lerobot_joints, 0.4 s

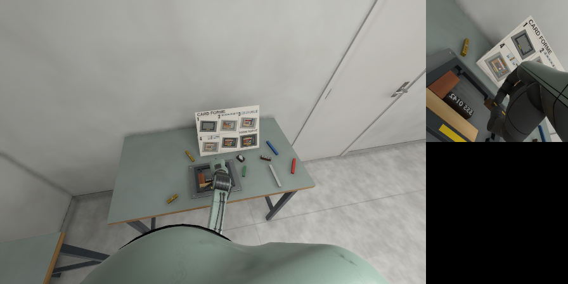R joints 42 -4 104 9 -51 -29, 489 -318 90, 10 -28 -95, 93 -30 19, 1, tips 22 41 129, 25 67 131, 8 54 76, -14 51 67. Torso joints 843. Base. Head -31 50. Camera 96 -41 939, 55 -34 -77, -52 -85 0
{"j1.pos": 41.5, "j2.pos": -3.8, "j3.pos": 103.8, "j4.pos": 9.0, "j5.pos": -51.2, "j6.pos": -29.3, "grip.pos": 1, "thumb_x.pos": 22.3, "thumb_y.pos": 41.1, "thumb_z.pos": 128.7, "index_x.pos": 25.1, "index_y.pos": 67.5, "index_z.pos": 131.1, "middle_x.pos": 8.0, "middle_y.pos": 54.3, "middle_z.pos": 76.2, "ring_x.pos": -13.5, "ring_y.pos": 51.4, "ring_z.pos": 67.2, "t1.pos": 842.8, "forward.pos": 0.0, "left.pos": 0.0, "turn_left.pos": 0.0, "pan.pos": -31.5, "tilt.pos": 50.0}

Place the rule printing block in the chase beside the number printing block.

{"j1.pos": 29.2, "j2.pos": 4.1, "j3.pos": 99.6, "j4.pos": -9.1, "j5.pos": -69.0, "j6.pos": -13.9, "grip.pos": 0, "thumb_x.pos": 23.3, "thumb_y.pos": 47.9, "thumb_z.pos": 125.5, "index_x.pos": 26.0, "index_y.pos": 61.7, "index_z.pos": 127.9, "middle_x.pos": 8.1, "middle_y.pos": 54.3, "middle_z.pos": 76.1, "ring_x.pos": -13.5, "ring_y.pos": 51.4, "ring_z.pos": 67.9, "t1.pos": 842.8, "forward.pos": -0.2, "left.pos": 0.0, "turn_left.pos": 0.0, "pan.pos": -31.5, "tilt.pos": 50.1}
